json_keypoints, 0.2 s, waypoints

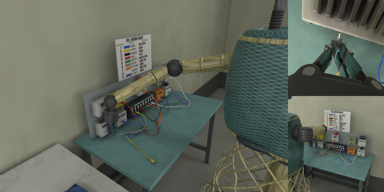R 822 279 54, 6 0 -100, 0 -100 0, 13. Base. Camera -25 972 775, 58 -71 -40, -79 -61 -3
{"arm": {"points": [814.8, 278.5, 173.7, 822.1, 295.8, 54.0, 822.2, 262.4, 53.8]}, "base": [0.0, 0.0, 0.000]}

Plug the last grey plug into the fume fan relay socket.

{"arm": {"points": [823.5, 278.7, 173.4, 831.7, 288.9, 53.7, 831.7, 268.5, 53.7]}, "base": [0.1, 0.0, 0.000]}
